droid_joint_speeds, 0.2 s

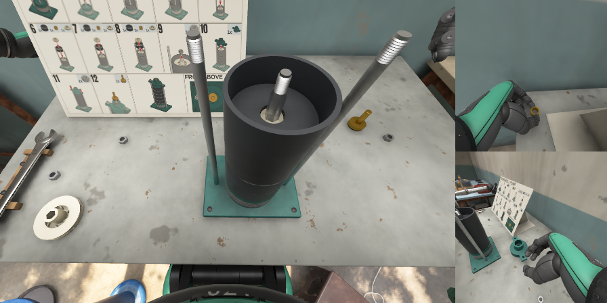R joints 37 67 18 111 117 -98 12, 403 -292 196, -30 45 -84, 82 57 0, 16, tips 16 31 124, 24 62 126, 6 63 125, -10 40 66, -21 39 60. L joints 73 64 -51 63 109 -53 6, 669 418 14, 10 -63 -77, -99 -17 1, 8, tips 15 -29 124, 16 -60 125, 7 -44 68, -10 -40 60, -21 -40 55. Torso joints 147. Base. Head 0 45. Camera 187 0 326, 50 0 -86, 0 -100 0

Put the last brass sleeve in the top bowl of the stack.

[0.00, 0.00, 0.00, 0.00, 0.00, 0.00, 0.00, 0.83, 0.000, 0.000, 0.000, 0.000, 0.000, 0.000, 0.000, 0.000, 0.000, 0.000, 0.000, 0.000, 0.000, 0.000, 0.000, 0.02, 0.02, 0.01, 0.02, 0.00, -0.03, 0.02, 1.00, 0.000, 0.000, 0.000, 0.000, 0.000, 0.000, 0.000, 0.000, -0.007, 0.000, 0.000, -0.006, -0.004, 0.001, -0.005, 0.000, 0.000, 0.000, 0.00, 0.00, 0.00]
